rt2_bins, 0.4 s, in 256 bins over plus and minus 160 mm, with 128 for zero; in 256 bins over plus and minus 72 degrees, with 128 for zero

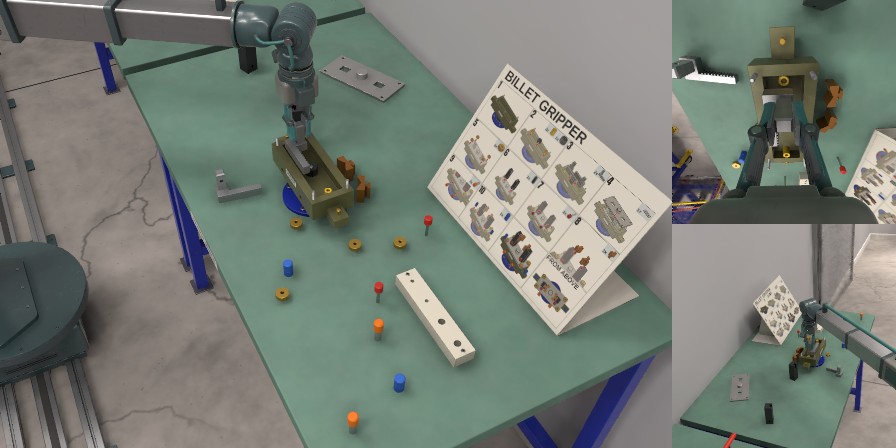R 709 -530 136, 0 0 -100, 100 -2 0, 18. Base. Camera 265 -1537 1027, 32 61 -73, 89 -46 0

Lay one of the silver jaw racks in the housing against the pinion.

0 128 127 121 128 128 128 230 128 128 128
